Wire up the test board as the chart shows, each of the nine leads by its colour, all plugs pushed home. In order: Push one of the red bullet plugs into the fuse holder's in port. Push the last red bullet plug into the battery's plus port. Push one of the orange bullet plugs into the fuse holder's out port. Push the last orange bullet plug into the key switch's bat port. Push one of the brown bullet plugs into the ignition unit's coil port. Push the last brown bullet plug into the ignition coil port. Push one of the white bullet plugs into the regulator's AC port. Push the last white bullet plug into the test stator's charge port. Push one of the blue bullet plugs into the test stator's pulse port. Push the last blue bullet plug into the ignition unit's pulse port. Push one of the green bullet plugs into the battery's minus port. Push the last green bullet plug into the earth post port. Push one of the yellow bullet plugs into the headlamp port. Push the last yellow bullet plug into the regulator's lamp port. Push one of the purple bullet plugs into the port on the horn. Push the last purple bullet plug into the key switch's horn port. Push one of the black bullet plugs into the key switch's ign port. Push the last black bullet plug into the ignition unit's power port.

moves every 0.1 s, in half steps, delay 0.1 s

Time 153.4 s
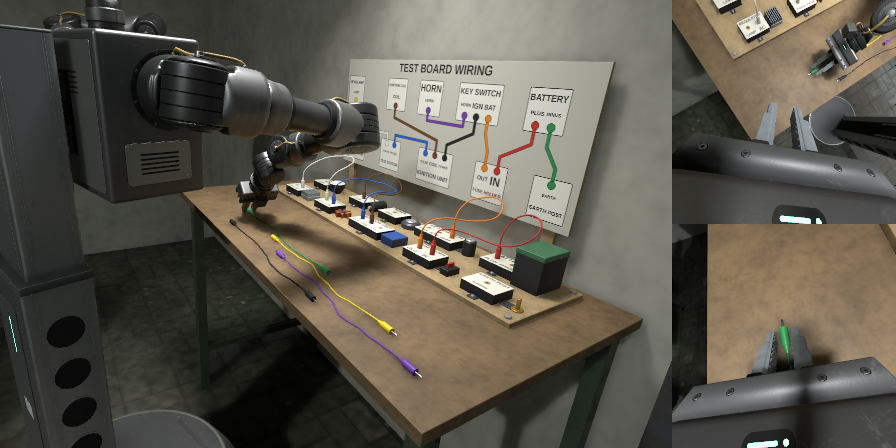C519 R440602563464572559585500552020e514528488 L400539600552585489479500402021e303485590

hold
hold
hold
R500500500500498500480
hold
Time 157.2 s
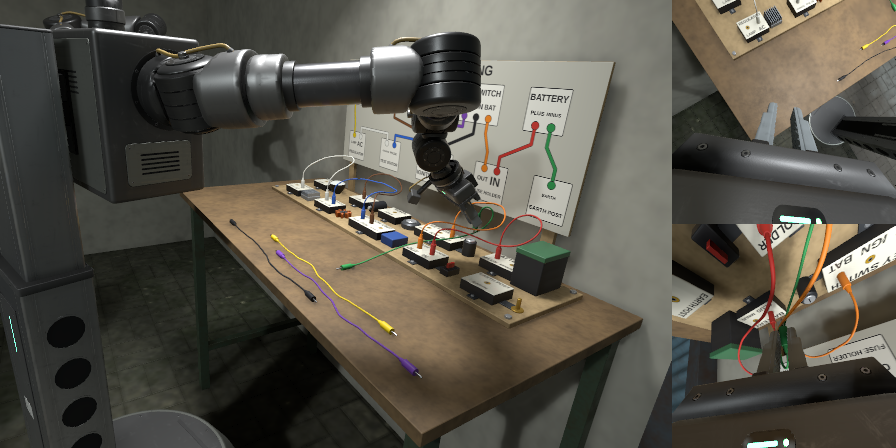C519 R589575478564574520476495597011e538499409 L400539599552585489479500402021e303485590

R593522445495492487500
R562538464e494536477
R531546481
R510540492
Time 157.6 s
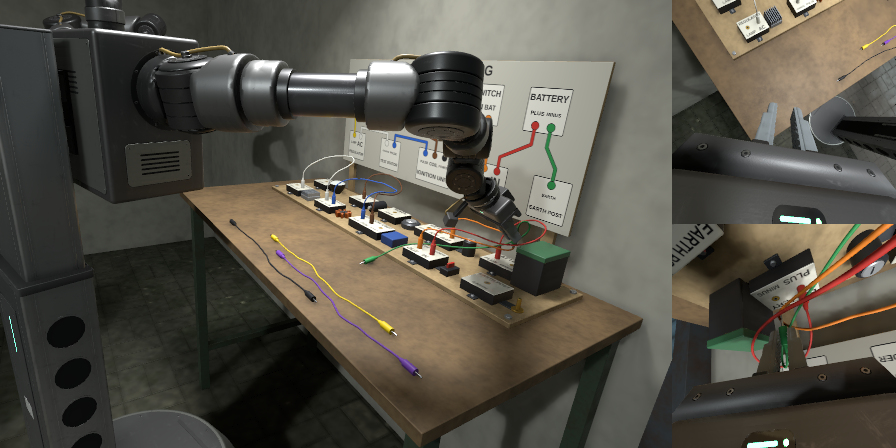C519 R605580468568570521471500596011e537506400 L400539599552585489479500402021e303485590

R502526499
R500514500
R500506500
hold
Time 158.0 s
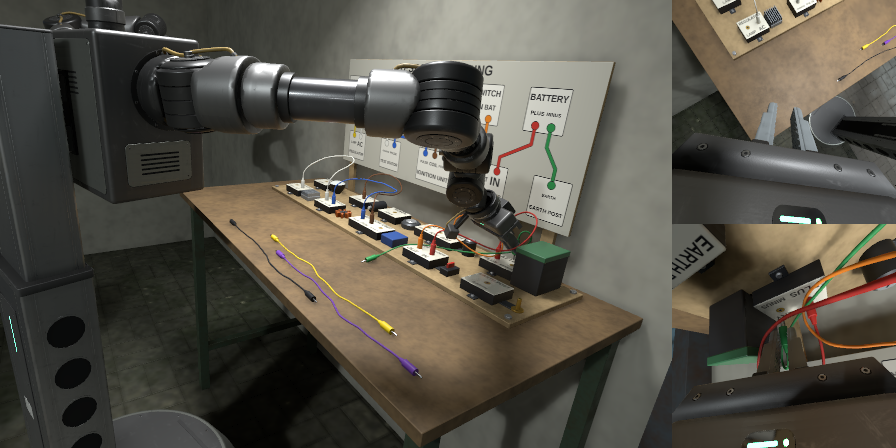C519 R606586468569570521471500596011e537509400 L400539599552585489479500402021e303485590

R500502500
hold
hold
hold
R500504500501500497500
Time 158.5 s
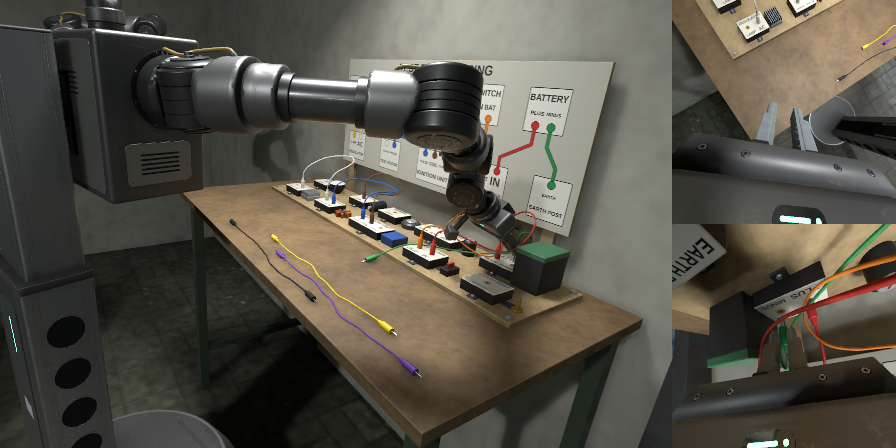C519 R606586468569570521471500596011e537509400 L400539599552585489479500402021e303485590

R501512502502500495500
R501516502
R501518502
R500520500
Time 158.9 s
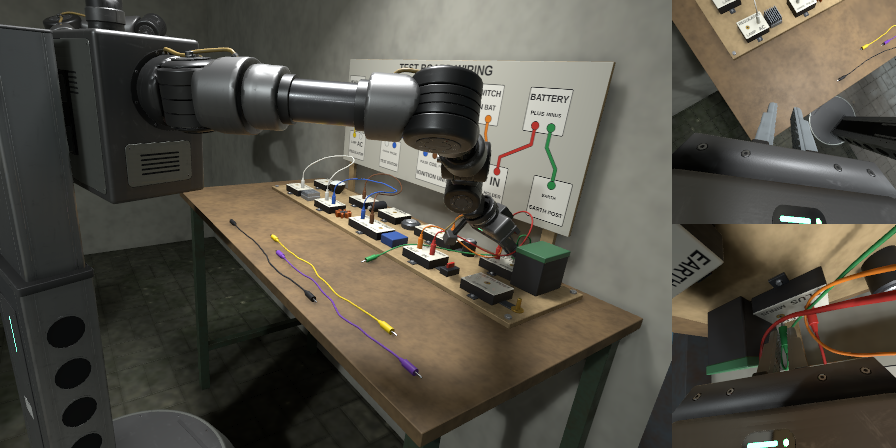C519 R606589468570568522471499596011e537510400 L400539599552585489479500402021e303485590

R500522500
R500524500
R500526500
R500524500499498503500
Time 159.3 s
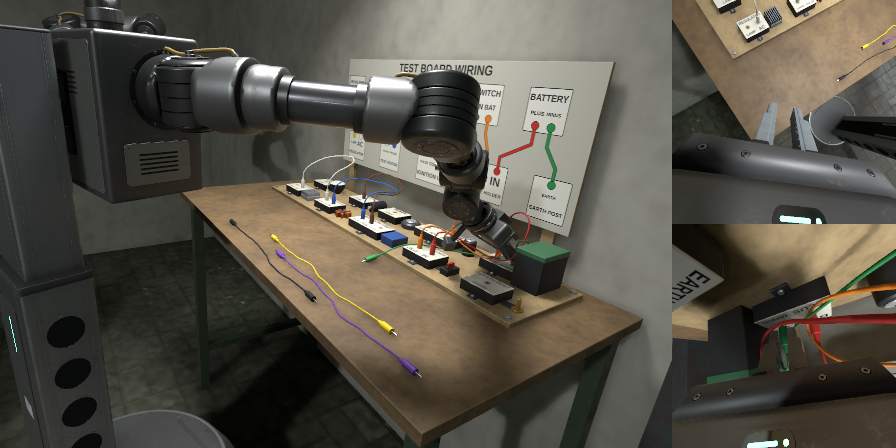C519 R606591468571567522472499596011e538512401 L399539599552585489479500402021e303485590

R500524500
R500518500
R500504500
hold
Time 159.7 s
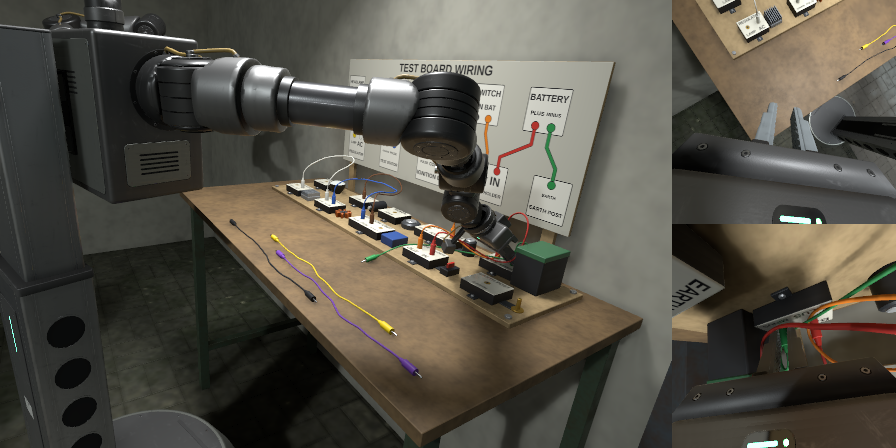C519 R607593468571567522471500596011e538513401 L399539599552585489479500402021e303485590

hold
hold
R500504500501500502510
R500504500501500502509
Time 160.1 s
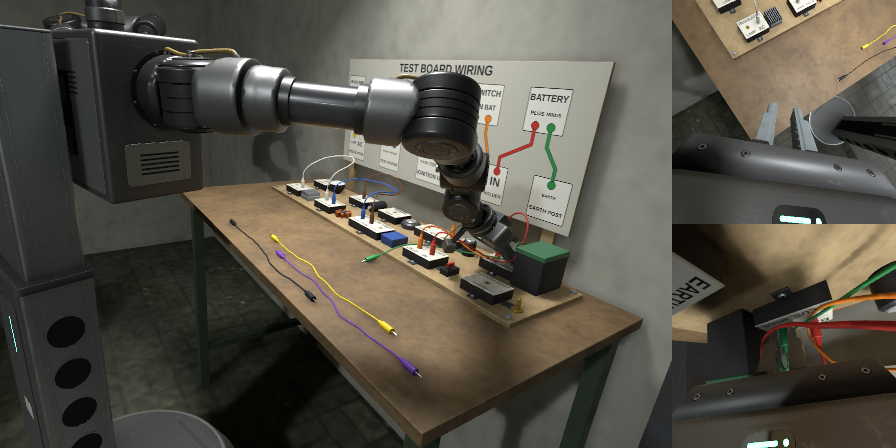C519 R607593468571567522471499596011e538512401 L399539599552585489479500402021e303485590

R500502500
hold
R497496499
R484480495
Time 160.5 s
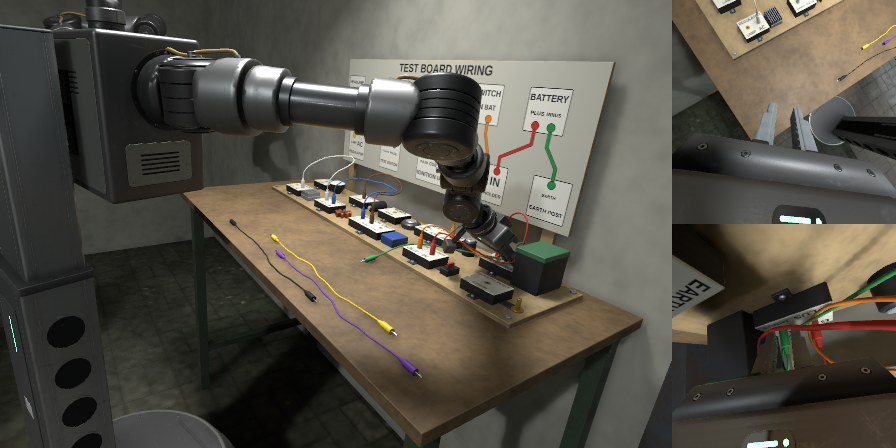C519 R607593468570568522471499596020e538513401 L400539599552585489479500402021e303485590

R467460490
R458432487
R458408487
R465392491e487458468
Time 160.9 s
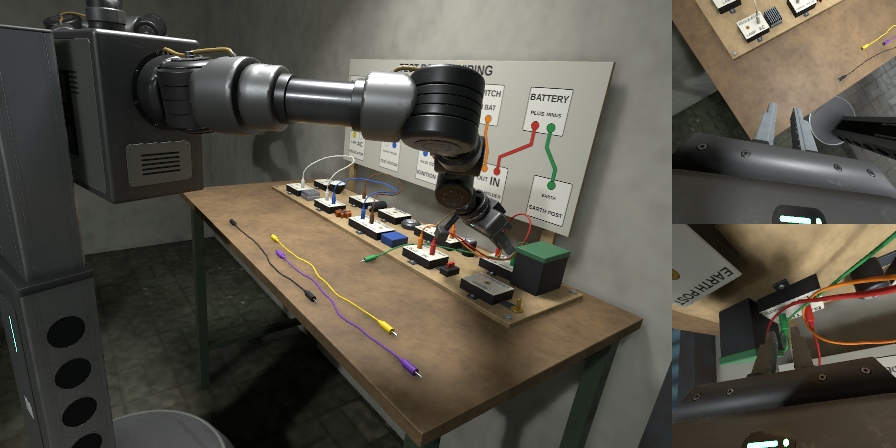C519 R600583466570568522471499596020e536510395 L400539599552585489479500402021e303485590

R474392492e488460477
R481404494498500501500
R485424494
R490456497
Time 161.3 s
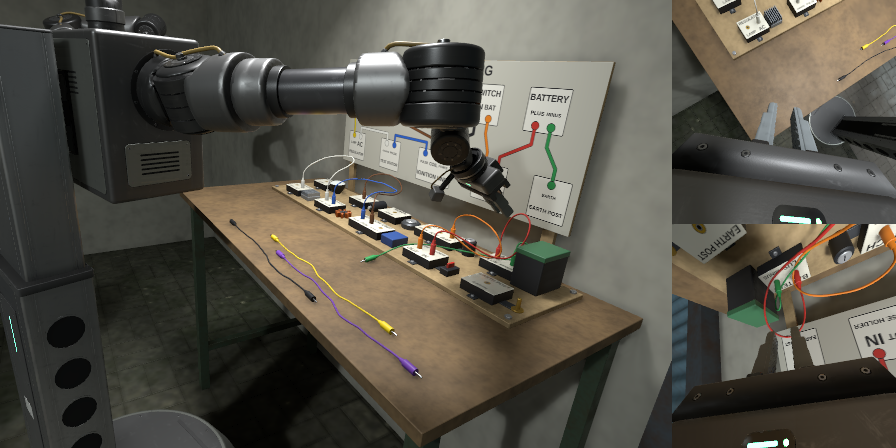C519 R594562464570568522470499595020e533503389 L400539599552585489479500402021e303485590

R497482499
hold
hold
hold
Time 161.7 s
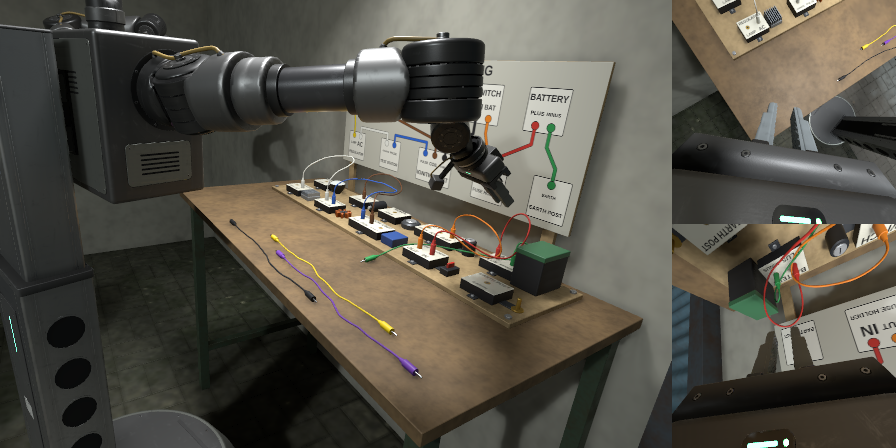C519 R594558464570568522471499596020e533501389 L400539599552585489479500402021e303485590

hold
B499500498
B495500489
B489500475
R500500494 L501498496 B483501462
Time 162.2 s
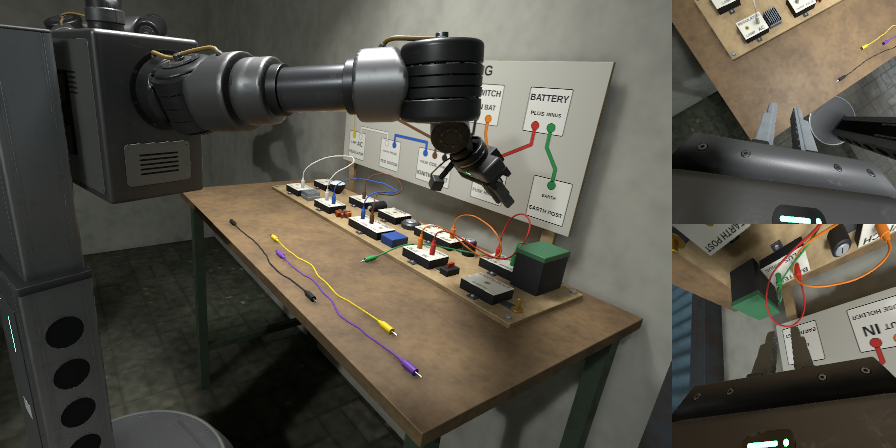C519 R593558463570568522471499596020e531501386 L400539599552585489479500402021e304485591

R499498490 B478501451
R497498491 L500496494 B474501442
B471502433
R497498499 L500500500 B469502428
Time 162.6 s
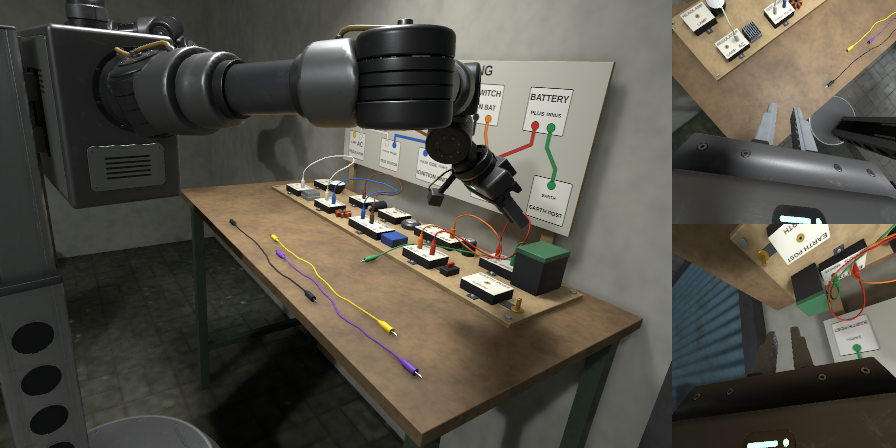C519 R585558424572568511486499599020e513501360 L415539588549585481464500407021e318485595

B468502427
B467502427
B469502430
B471502435
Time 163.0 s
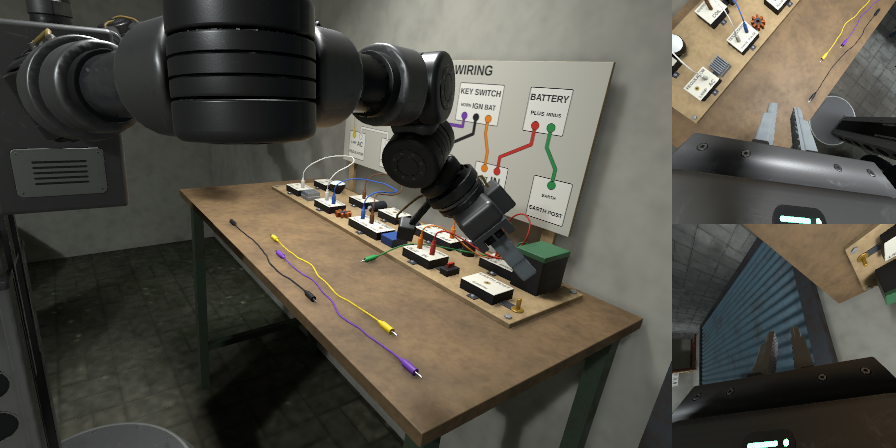C519 R563558371573568494508499600020e478501324 L434539569544585471444500417021e341485597

B475502444
B479501454
L501502504 B485501466
R504500505 L499502504 B491501478
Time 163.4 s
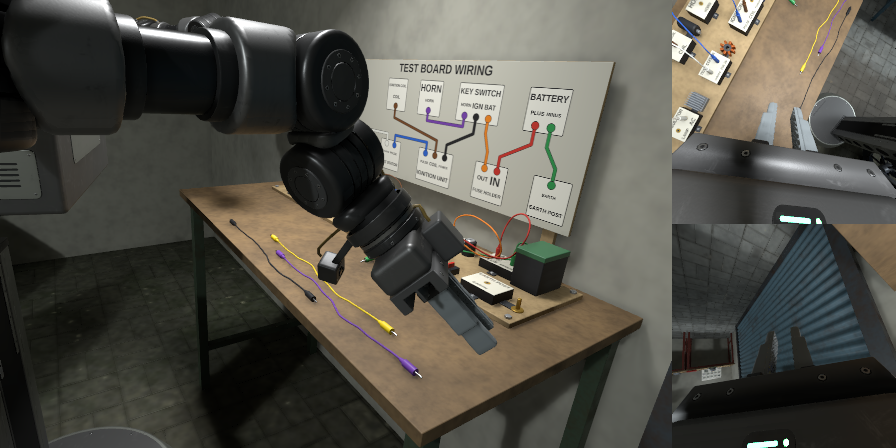C519 R537558333571568482526499597020e445501301 L445539551538585463431500428021e359485595

B497500490
R504500507 L501502504 B506500494
R504500505 B518500488
B531500477
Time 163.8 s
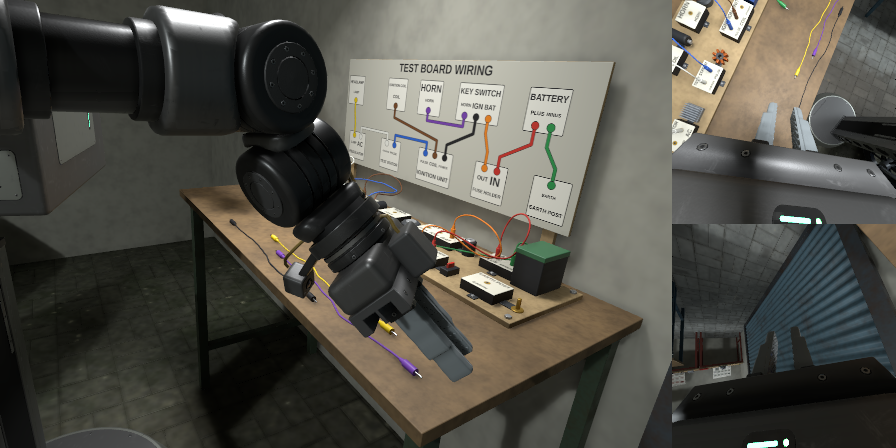C519 R531557325570568479530499596020e439501298 L447539547537585462428500431021e363485594

R508508497 B542499469
R507508496 B552498462
B559498459
L503500497 B562498458
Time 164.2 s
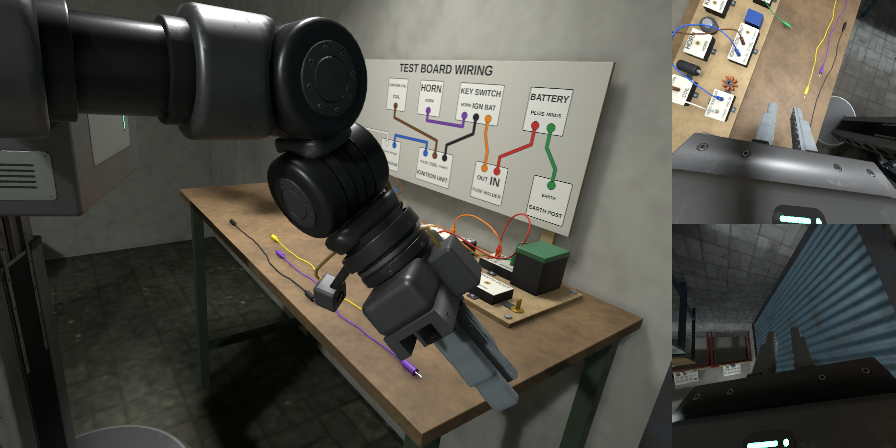C519 R538558315568568473538499593020e444501295 L474539542534585459422500437021e393485596

R500500500 L502500499 B562498457
B561498458
B557498462
B548498467
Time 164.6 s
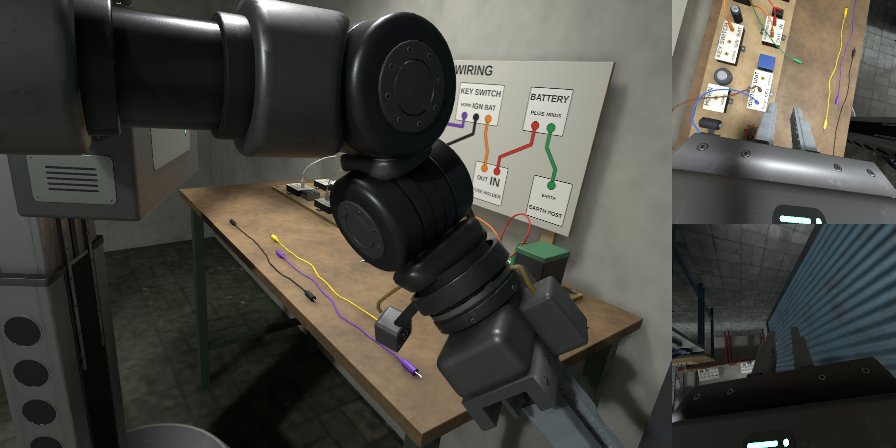C519 R548558297564568464549499587020e452501289 L513539531528585455415500448021e440485595

B538499474
R494496502 B526499483
R495492504 L489496504 B514500491
R495494504
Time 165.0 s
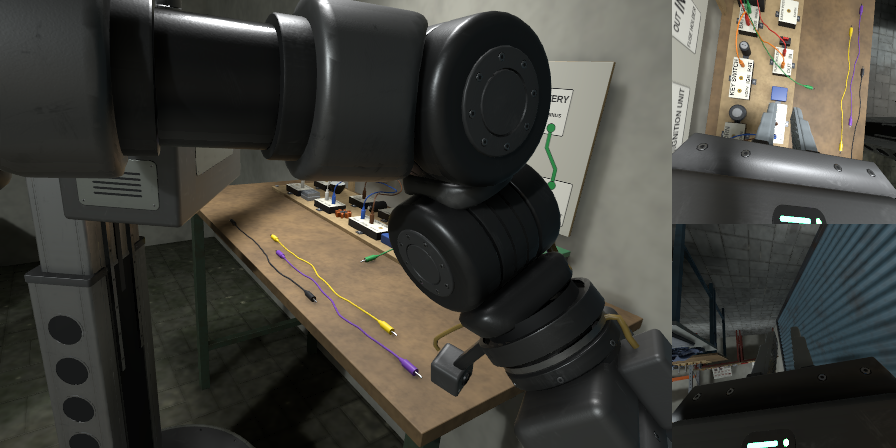C519 R554559285561568459556499583020e456501285 L538539521523585453411500455021e470485590

hold
hold
hold
hold
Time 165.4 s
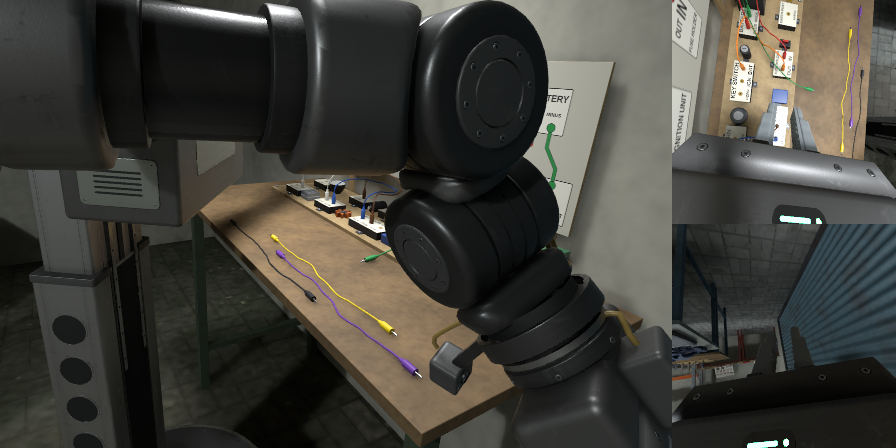C519 R553558284561568459557499582020e457501285 L538539520524585453411500455021e472485590

hold
hold
R498498505502502499500 L497502497500502500500
R490492527509508501500 L494520483500512500500
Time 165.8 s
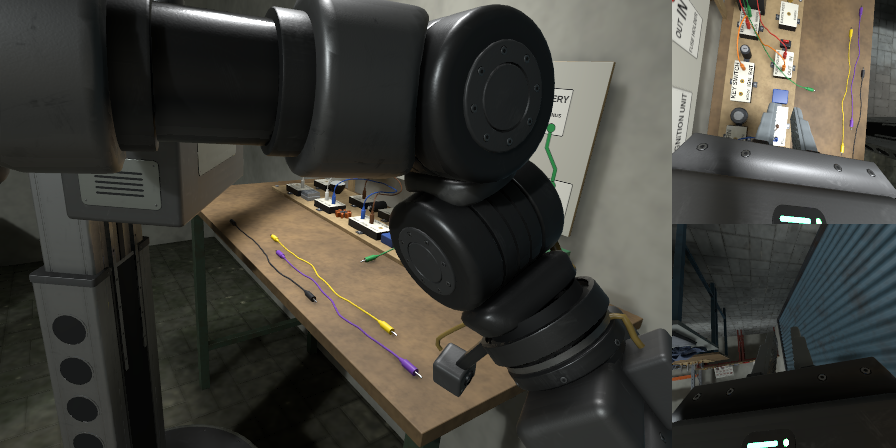C519 R553558285561568459556499583020e457501285 L539539521524585453411500455021e471485590

R484486552518514504500 L490540465500526500500
R480480566532528508500 L488554453500544500500
R478480571546540510500e545440527 L487556449500560500500
R476478572552546510500e538430529 L486558448500566500500
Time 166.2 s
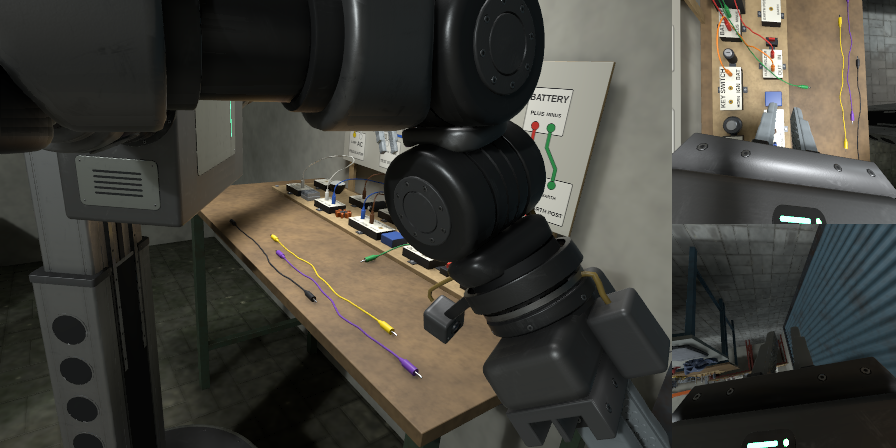C519 R550555294555575462565490575020e462497287 L537546514515585449404500472021e477486588

R474478572553546512500e525426530 L484558446500570500500
R472478573555546513500e517440526 L483558444500570500500
R473478570554546511500e506454519 L484556446500568500500
R475478570553546512500 L484558446500568500500e585510427
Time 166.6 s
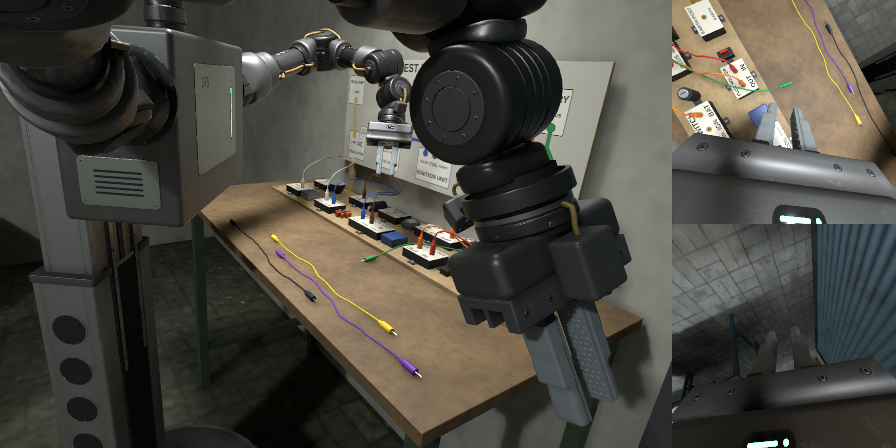C519 R545551309539590478586473543020e467483293 L534558503488585449402500522021e493484578

R473480570554546511500 L484560446499568498500
R474478572554546511500 L484562448500568500500
R474478572554544511500 L488562451500568500500
R476480572554544511500 L486564454500564500500
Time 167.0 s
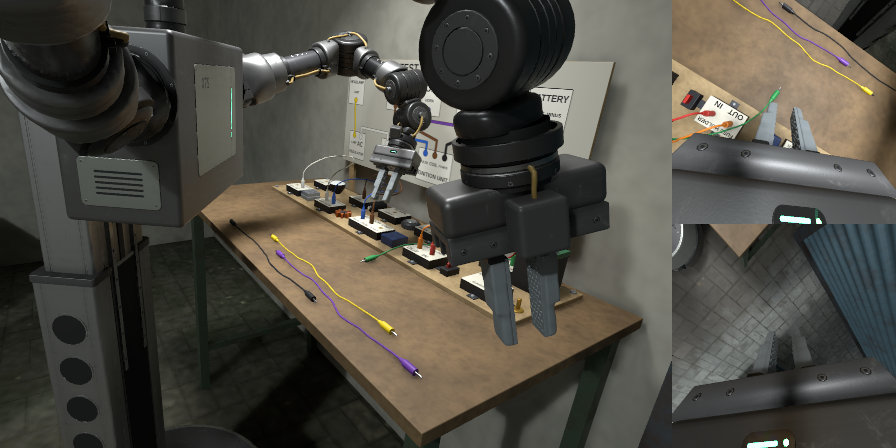C519 R539546324528596503596472501020e466481294 L531571492465585461425500566021e511486560

R475480570554544511500 L488564460499556498500e558534404
R473480570554544511500 L490560470499536498500e540538431
R474478572552542510500 L493552479499514498500
R473478570541532507500 L495538491
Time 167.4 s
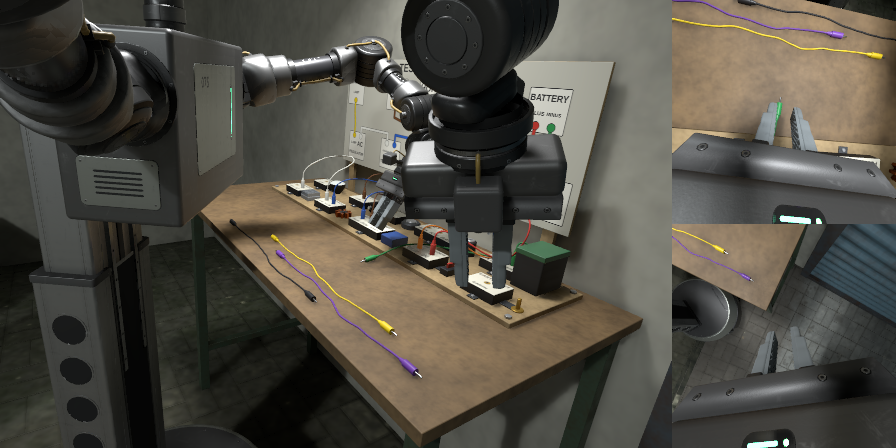C519 R534542338526592530592486462020e461485290 L529584483452585477457500590021e524492541

R477480563527520505500 L499524498
R486488541514510504500 L500514500500500500500
hold
R499500503502500499500 L502502499
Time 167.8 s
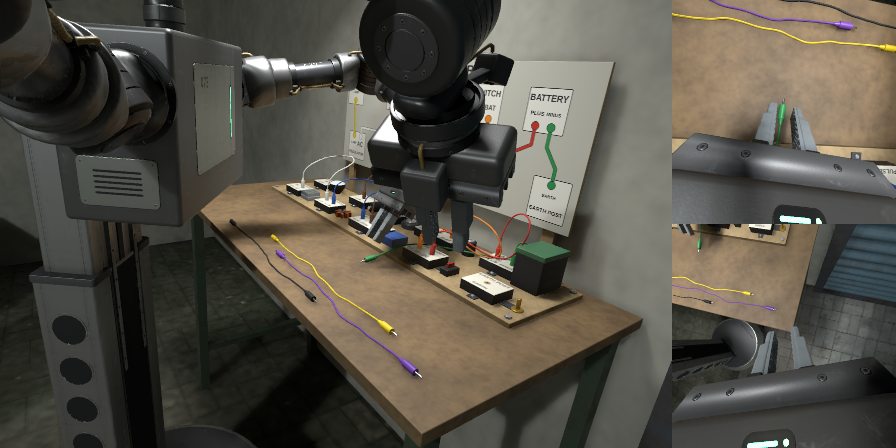C519 R530538350529585544584499446020e457489288 L528590482452585477458500591021e525496539

hold
hold
L498500501
hold
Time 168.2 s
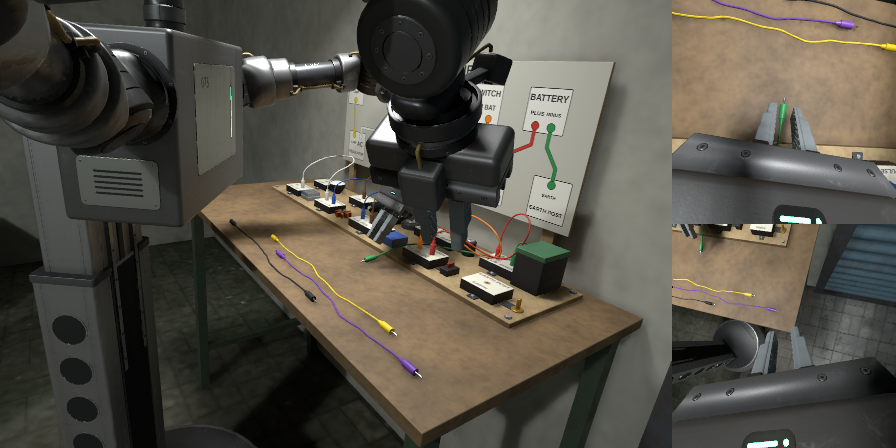C519 R530539350529585544584500446020e457489287 L528591482452585478458500591021e525496539

hold
R502502499 L501500502
hold
hold
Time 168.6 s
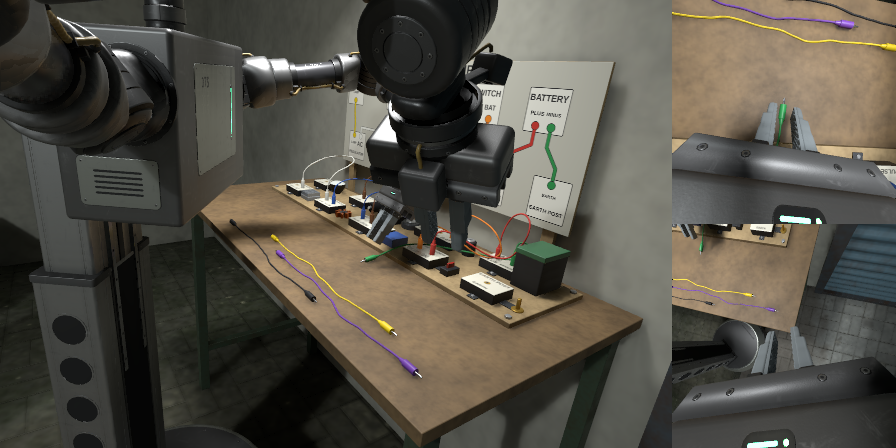C519 R530539350529585544584500446020e457489287 L528591482452585478458500591021e525496539

hold
L497520503499496503500
L494538506498494505500
L494544506
